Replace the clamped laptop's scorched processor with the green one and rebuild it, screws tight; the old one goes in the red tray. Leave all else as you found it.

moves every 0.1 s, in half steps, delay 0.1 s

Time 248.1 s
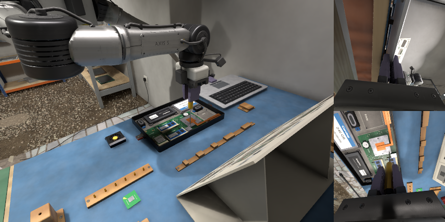C532 R518568376500600500571500429016e450512331 L559597466556501417501400500005e486547548

R498506502498374498500
R498506500498376498500
R498506500500376498500e500494498
R498506498500374498500
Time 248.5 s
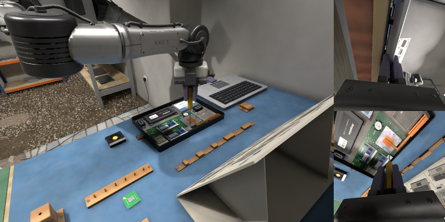C532 R517568376500600500600500499016e450511331 L559597466556501417501400500005e486547548

R498506498498374498500
R498506498498374498500
R500506496500374498500e496496496
R500506496500376498500
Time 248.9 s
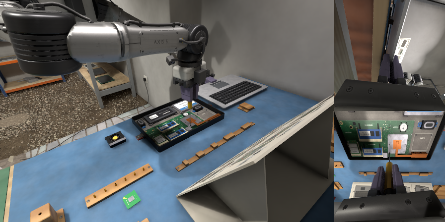C532 R517568376499600500563500578016e450510330 L559597466556501417501400500005e486547548

R500506496500384498500
R500506498498424498500
hold
R502506500500494498500
